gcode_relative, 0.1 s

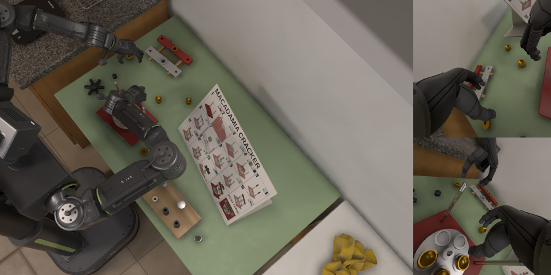R 468 43 103, -1 0 -100, 95 31 -1, 53, tips 13 7 105, 20 72 106, 5 72 105, -9 34 52, -18 33 47. L 558 176 119, 0 0 -100, -87 50 0, 54, tips 12 -6 105, 20 -72 106, 5 -72 106, -8 -34 55, -18 -33 50. Base. Camera 186 -569 1550, 25 21 -94, 74 -67 4

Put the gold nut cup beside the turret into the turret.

T1 G91 G1 X16.8 Y-13.0 Z7.4 A0.0 B0.1 C-1.2 S54.8
T1 M100 (ring) 0.1 -0.3 1.3
T2 G91 G1 X1.1 Y-17.0 Z-5.0 A0.0 B0.0 C-2.9 S54.4
